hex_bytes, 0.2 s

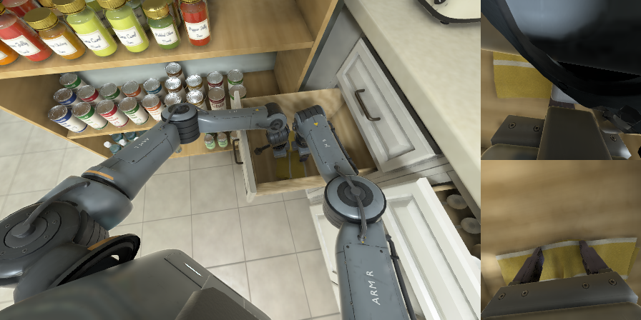R 290 708 314, 24 97 3, 13 0 -99, 70. L 187 710 302, 26 96 3, 12 0 -99, 4. Base. Head 31 69. Camera 1180, 0 93 36, 100 0 0

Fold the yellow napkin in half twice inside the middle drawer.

8267FE76E800800800423804800788800800800EEC800800800800800
